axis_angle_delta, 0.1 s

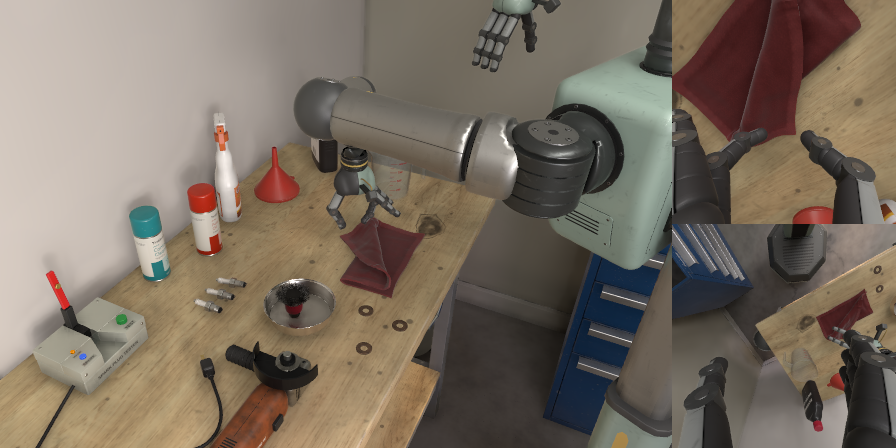R 431 -155 1339, 0 0 -100, 0 100 0, 126, tips 0 -75 145, 23 74 147, 0 74 147, -23 74 147. L 572 141 969, 0 -1 -100, 32 95 -1, 37, tips 0 28 145, 23 -100 131, 0 -27 146, -23 -102 129. Camera -301 899 1780, 63 -51 -58, -63 -78 0

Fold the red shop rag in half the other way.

right position: 0.0 0.0 0.0
left position: 2.1 -0.5 -0.1; rotation: 0.04 -0.03 1.00 4.9; gripper: 3.7; thumb: 0.0 0.0 0.0; index: 0.0 -0.3 -0.3; middle: 0.0 0.0 0.0; ring: 0.0 0.0 0.0
